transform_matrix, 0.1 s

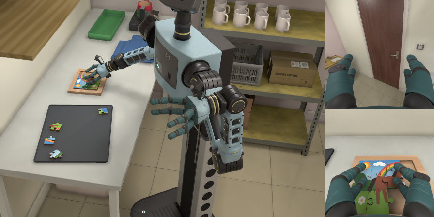R 249 -659 54, 75 -41 -52, -49 -87 -3, 59, tips 19 -38 131, 19 38 131, -19 38 131, -19 -38 131. L 359 473 626, 99 -8 -7, -9 -99 -12, 112, tips 19 66 131, 19 -66 131, -19 -66 131, -19 66 131. Base. Camera 802 1316 1381, -37 -71 -60, -90 43 4
right matrix: 0.439 -0.494 0.751 0.249 -0.280 -0.869 -0.408 -0.659 0.854 -0.031 -0.520 0.054; gripper: 0.059; thumb: 0.019 -0.038 0.131; index: 0.019 0.038 0.131; middle: -0.019 0.038 0.131; ring: -0.019 -0.038 0.131
left matrix: 0.059 -0.089 0.994 0.359 -0.124 -0.989 -0.081 0.473 0.990 -0.119 -0.070 0.626; gripper: 0.112; thumb: 0.019 0.066 0.131; index: 0.019 -0.066 0.131; middle: -0.019 -0.066 0.131; ring: -0.019 0.066 0.131
base: 0.000 0.000 0.000

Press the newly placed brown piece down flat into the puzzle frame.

right matrix: 0.434 -0.495 0.753 0.249 -0.305 -0.867 -0.394 -0.659 0.848 -0.058 -0.528 0.057; gripper: 0.060
left matrix: 0.061 -0.089 0.994 0.359 -0.127 -0.989 -0.081 0.471 0.990 -0.121 -0.072 0.627
